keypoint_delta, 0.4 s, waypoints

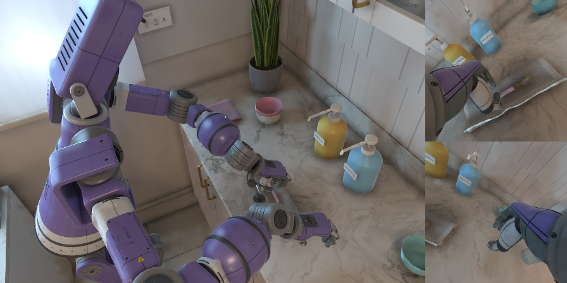R 181 841 471, 14 99 4, 96 -15 25, 36, tips 15 21 124, 21 72 125, 4 72 125, -13 73 121. L 113 935 706, 1 100 0, -95 1 -31, 7, tips 18 -31 106, 18 -64 107, 6 -43 73, -10 -40 65. Camera 983, -7 70 71, 100 9 0

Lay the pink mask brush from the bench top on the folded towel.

R500500500495500500504499502t500499500i500500500m500500500 L454454549511501504519496506t499502501i500499501m500500501r500500501
